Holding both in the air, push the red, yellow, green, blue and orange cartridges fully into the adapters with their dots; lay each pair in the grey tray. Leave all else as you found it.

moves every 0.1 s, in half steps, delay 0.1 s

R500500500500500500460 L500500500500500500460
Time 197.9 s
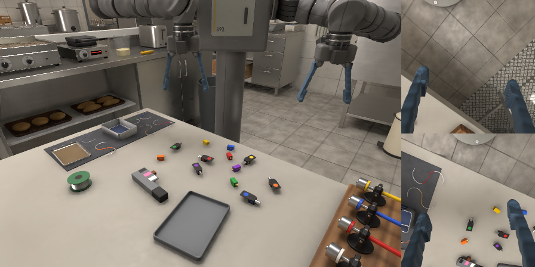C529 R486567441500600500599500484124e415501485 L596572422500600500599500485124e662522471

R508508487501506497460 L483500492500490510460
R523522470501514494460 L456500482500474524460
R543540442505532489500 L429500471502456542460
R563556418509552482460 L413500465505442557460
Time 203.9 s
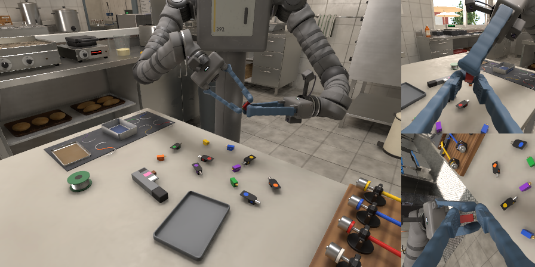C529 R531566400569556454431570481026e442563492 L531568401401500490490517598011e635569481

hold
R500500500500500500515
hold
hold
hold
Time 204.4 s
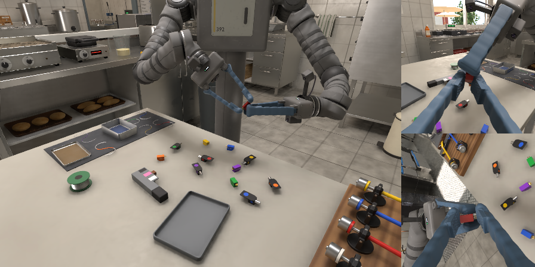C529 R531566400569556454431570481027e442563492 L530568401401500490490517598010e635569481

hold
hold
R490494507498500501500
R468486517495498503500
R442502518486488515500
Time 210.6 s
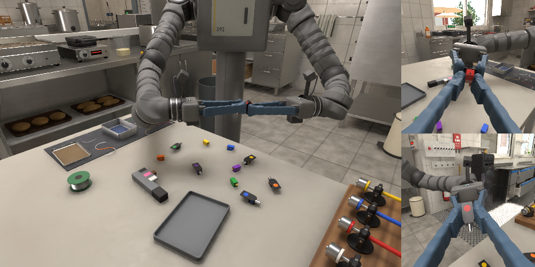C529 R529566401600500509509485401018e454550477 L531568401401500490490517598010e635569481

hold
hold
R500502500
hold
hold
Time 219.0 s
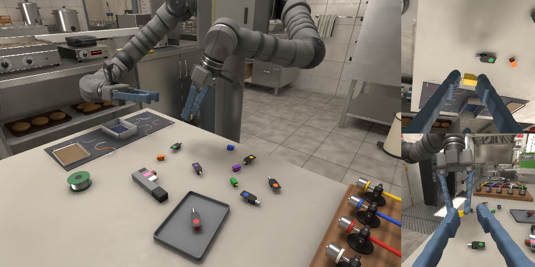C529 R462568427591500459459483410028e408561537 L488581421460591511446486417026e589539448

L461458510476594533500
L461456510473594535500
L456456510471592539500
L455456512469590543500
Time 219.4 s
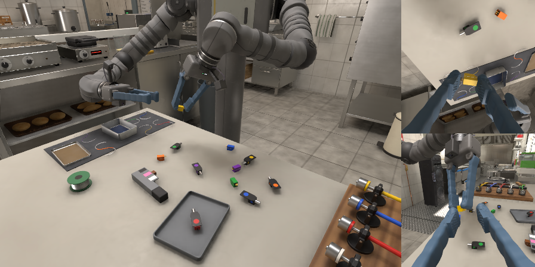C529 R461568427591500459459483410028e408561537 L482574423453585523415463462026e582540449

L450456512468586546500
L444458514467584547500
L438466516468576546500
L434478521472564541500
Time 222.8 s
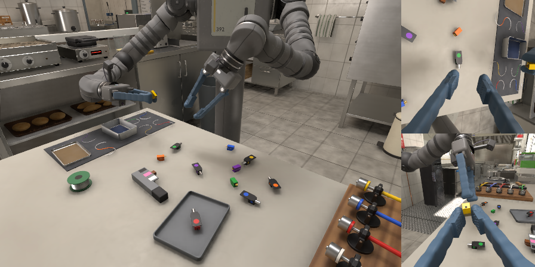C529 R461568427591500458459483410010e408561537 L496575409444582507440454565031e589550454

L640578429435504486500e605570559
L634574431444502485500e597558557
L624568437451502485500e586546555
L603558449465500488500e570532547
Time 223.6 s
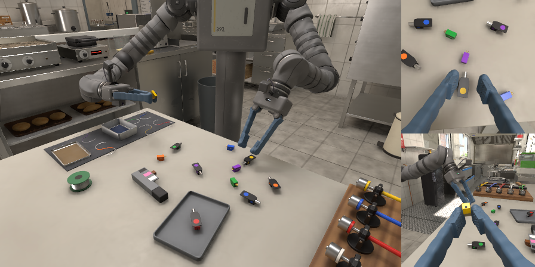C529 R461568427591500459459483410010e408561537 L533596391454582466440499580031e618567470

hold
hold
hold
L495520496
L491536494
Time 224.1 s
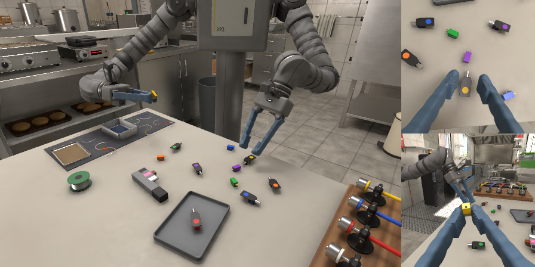C529 R461568427591500459459483410010e408561537 L533596391454582465439500579031e619567470

L490544492
L493538493500500500468
L495524496
hold
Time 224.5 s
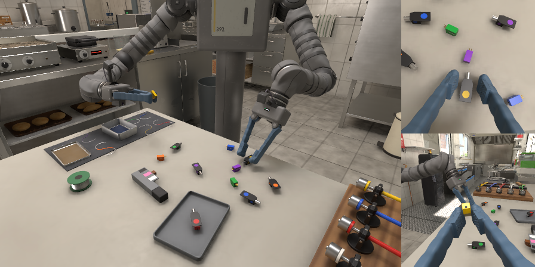C529 R461568427591500459459483410010e408561537 L532603389454582466439500580031e617569471

hold
hold
hold
L500496500
L494474502503496501500
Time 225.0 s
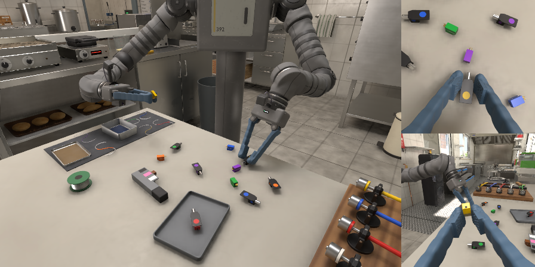C529 R461568427591500459459483410010e408561537 L531604389454582466439500580018e617569471

L482452510509488503500
L452438525523466509500e455490477
L423440540538446513500e424492474
L406448550548428513500e400490474
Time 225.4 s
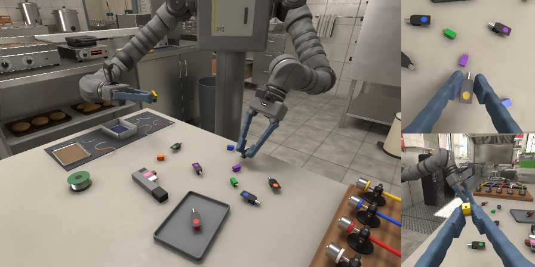C529 R462568427591500459459483410010e408561537 L528598391455583467433494574018e614567469

L404456551552420513500e394486475
L407464549552414513500e393484481
L413468547552412513500e393482485
L415472546549410512500e392478491
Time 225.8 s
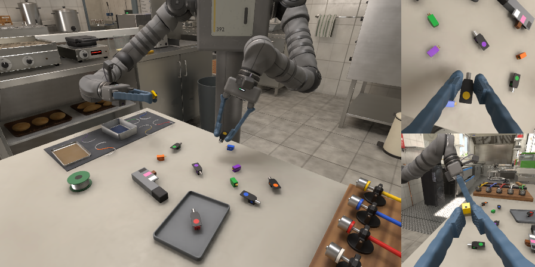C529 R462568427591500459459483410010e408561537 L512589399461588473410470533018e597566465

L415474546547410509500e393476495
L413472547546408507500e391470499
L412472548544408504500e389464503
L408468550541406504500
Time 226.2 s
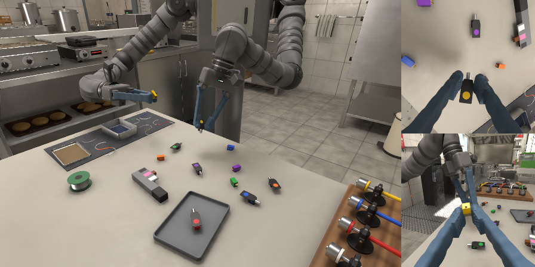C529 R461568427591500459459483410010e408561537 L497585407468593481411463473018e578562464

L403466554540408502500e406438494
L405462552534416501500e430420475
L414460548528430498500e449410467
L432462539519452499500e461426475
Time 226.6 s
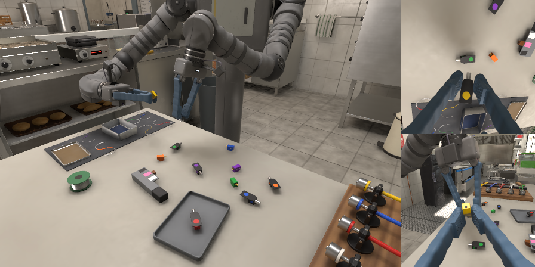C529 R461568427591500459459483410010e408561537 L481579416476596488440475424018e561552463

L451466531510472500500e473444482
L474478518e488468489
L488488508
hold
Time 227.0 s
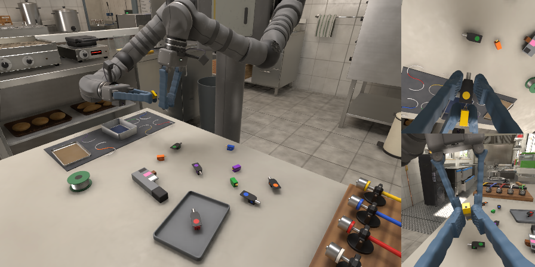C529 R461568427591500459459483410010e408561537 L471573422479597490459482411018e556541459

L500498500501500502500
L500500500
hold
L496498501
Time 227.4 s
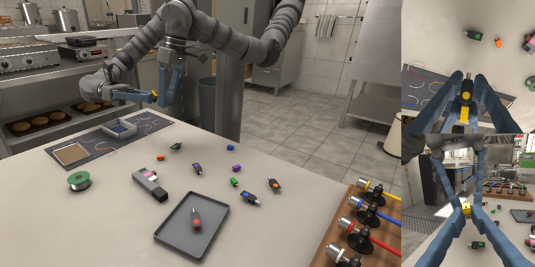C529 R461568427591500459459483410010e408561537 L471573422478597491459482410018e556540459

L489490502497498499500e495486496
L485486506e494478492
L484486508497498499500e496474491
L487486509e496478493
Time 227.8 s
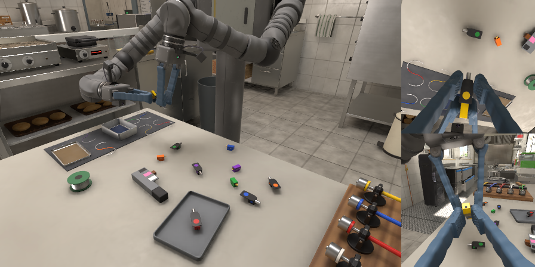C529 R461568427591500459459483410010e408561537 L469571423478597490460482410018e555538458

L488486508
L488486508
L484486508
L481486511
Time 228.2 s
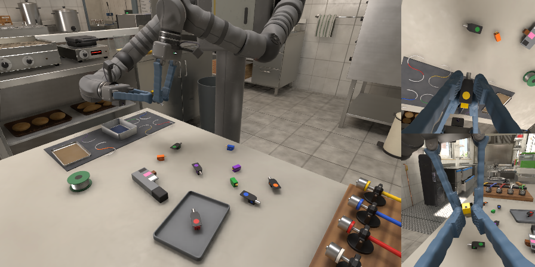C529 R461568427591500459459483410010e408561537 L467569424479597489460481410018e554535458

L477486513
L480488513
R509506499 L482490512e492486498
L487492509e503486493
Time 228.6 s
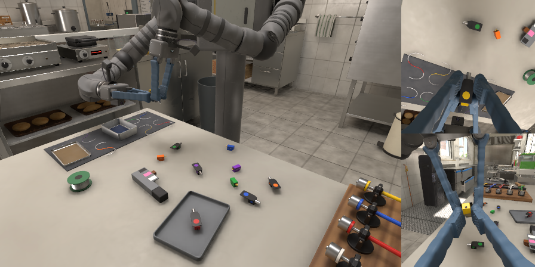C529 R460568427591499458459483410010e408561538 L465568425480597489460481410018e552534458

L498498504e512488489
L504502499e517494489
L506502498
L506502498
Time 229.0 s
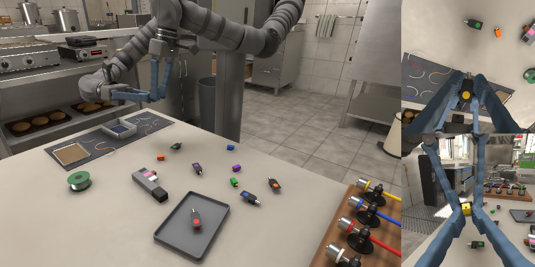C529 R461568427591500458459483411010e408561538 L465568425479597489460481410018e554532457

hold
hold
hold
R500500500500500500518
hold
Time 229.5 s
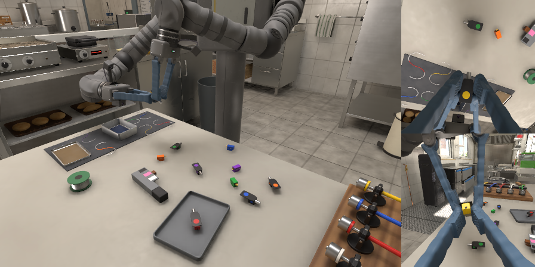C529 R462568427591500458459483410010e408562537 L466568425478597489460481410018e555532456

hold
hold
L503500498
L522506483497504499500
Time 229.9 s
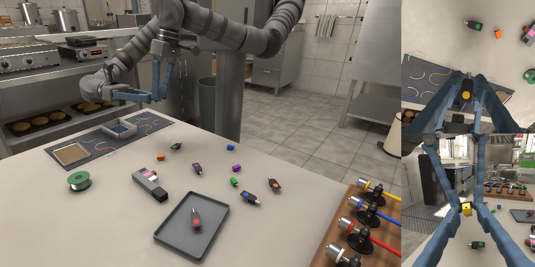C529 R462568427591500458459483410028e408562537 L466568425478597489460481410018e555532456

L545514460493510500500
L561524420481526501500
L568532386468542503500
L567536360454558500500
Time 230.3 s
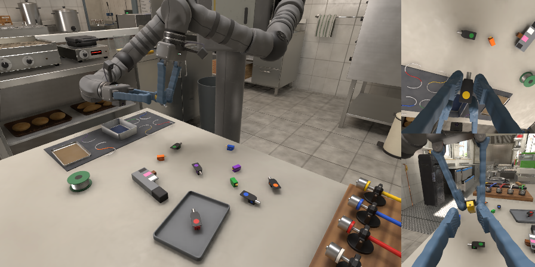C529 R462568427591500458459483410028e408562537 L472570419477596486455477414018e561534454

L565536350443568498500
L560534346434574492500
L556532348428576486500
L555530349423576480500
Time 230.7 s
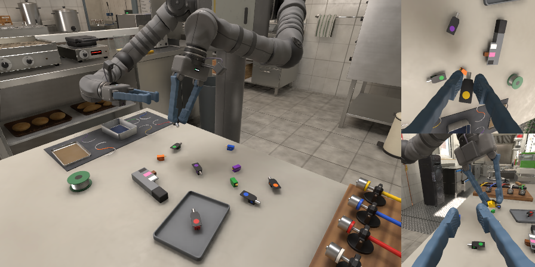C529 R462568427591500458459483410028e408562537 L483576394470590469427457447018e574540451

L553532350421574476500
L555534349419570470500
L554536348420564467500
L555540349423556465500
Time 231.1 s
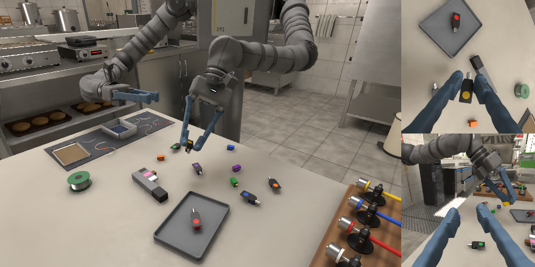C529 R462568427591500458459483410028e408562537 L492582368463575446409458504018e585541450

L551546354430546465500
L545554375444536471500
L535556401455524477500
L524556440472514487500
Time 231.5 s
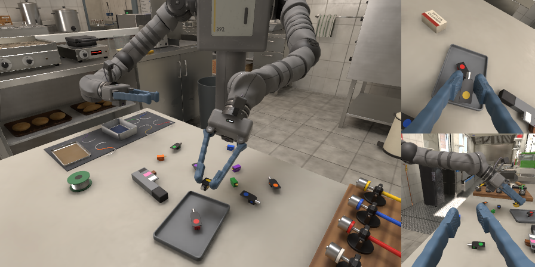C529 R462568427591500458459483410028e408562537 L501590343458558431411487543018e584539449

L513548469486506493500
L505532489
hold
L502506499500498500500
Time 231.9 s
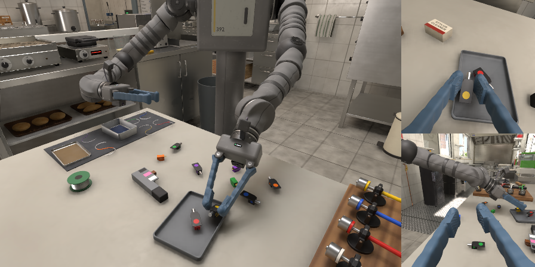C529 R462568427591500458459483410028e408562537 L504599335456552427414498550018e574539451

hold
hold
hold
L498500501500500500510
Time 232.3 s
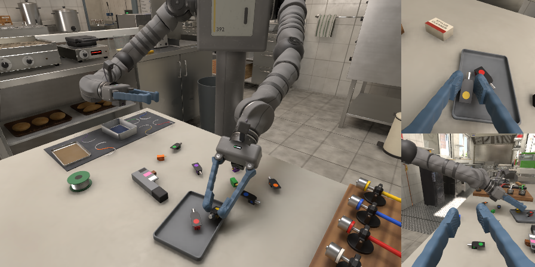C529 R462568427591500458459483410028e408562537 L504599335457552426413498549018e573539451

L498500501500500500506
hold
hold
hold
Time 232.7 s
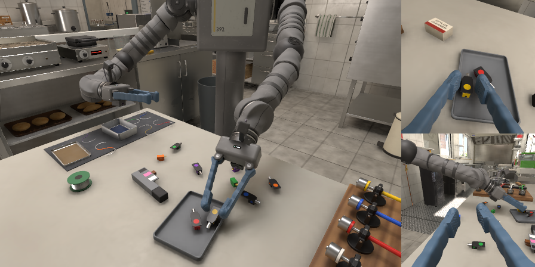C529 R462568427591500458459483410028e408562537 L504599335457552426413498549024e573539451

hold
L500488500
L500466500502498503500
L502450503513490513515
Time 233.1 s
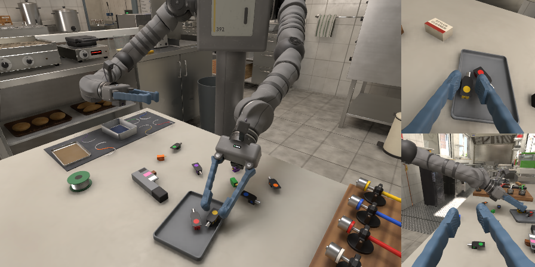C529 R462568427591500458459483410028e408562537 L504599335457552426413498549024e573539451

L507446510532480529500
L512456521548468542500
L517470532559458552500
L520486540566452554500
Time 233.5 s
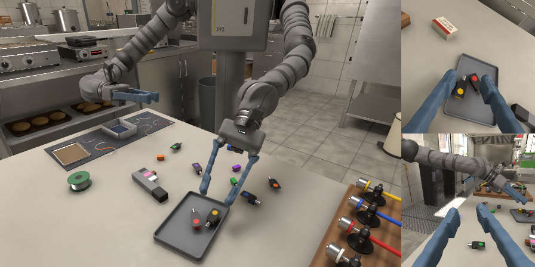C529 R462568427591500458459483410028e408562537 L505590337457558431410473534039e581537449

L521500541569448555500
L521506541569444552500
L520512540569442548500
L519514538569438545500
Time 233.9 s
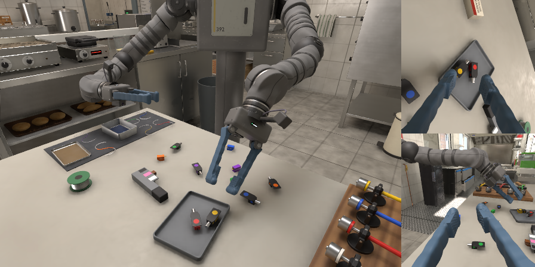C529 R462568427591500458459483410028e408562537 L509590344456569443421440488039e587538448

L517514539569436540500
L519512538569434538500e499490496
L519512538567432534500
L520512537567430532500
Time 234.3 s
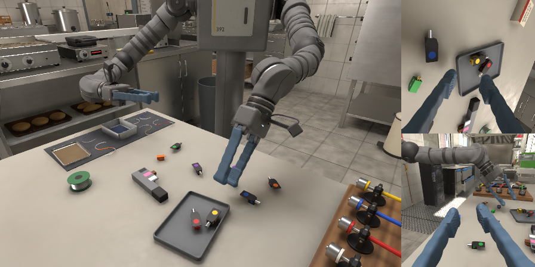C529 R462568427591500458459483410028e408562537 L512592351456579457452439437039e588538448

L520516540567428527500
L521516541567426524500
L523516545567426520500
L524516546563428515500
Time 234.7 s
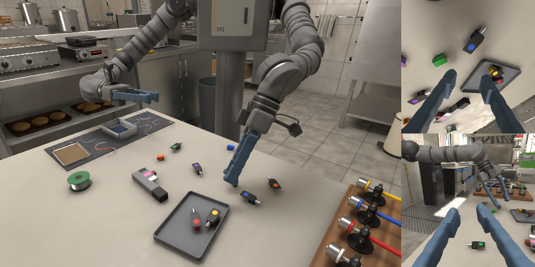C529 R462568427591500458459483410028e408562537 L516595358458586471496466406039e587537448

L525516548557434509500
L521514539543450507500
hold
L506504508510488500500
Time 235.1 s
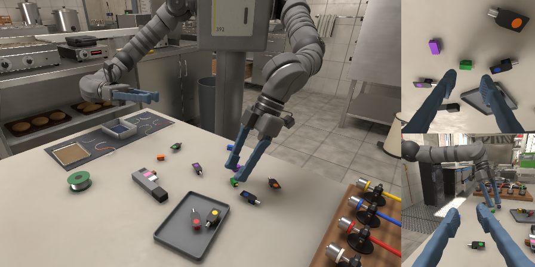C529 R462568427591500458459483410028e408562537 L520597365460590484532497405039e588537448

hold
hold
hold
L494518499
L492536498
